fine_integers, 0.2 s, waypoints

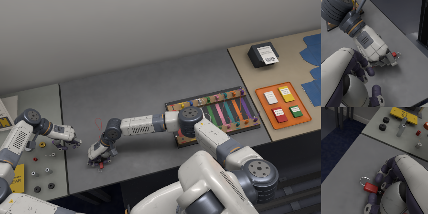R 394 247 808, -34 3 -94, 9 100 0, 12, tips 17 28 106, 17 66 108, 6 43 74, -10 41 66, -22 39 60. L 475 342 906, -29 7 -95, 16 99 3, 9, tips 18 -30 107, 17 -65 108, 6 -43 74, -10 -40 66, -21 -39 60. Base. Camera 44 86 1936, 43 -16 -89, -34 -94 0
39379,24660,80850,-1261,-27892,-163,1164,1687,2802,10645,1727,6630,10797,629,4302,7380,-963,4065,6562,-2154,3907,5953,47528,34211,90611,-2199,-28282,-737,898,1753,-2981,10673,1750,-6458,10788,633,-4301,7371,-969,-3998,6622,-2138,-3877,5985,0,0,0

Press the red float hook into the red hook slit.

39273,24797,79790,-1468,-27914,-119,1276,1618,2741,10641,1678,6667,10838,628,4320,7343,-966,4072,6494,-2137,3903,5955,47529,34189,90614,-2187,-28441,-715,929,1754,-2974,10674,1731,-6424,10781,629,-4334,7359,-970,-4003,6628,-2159,-3875,5951,-2,11,3
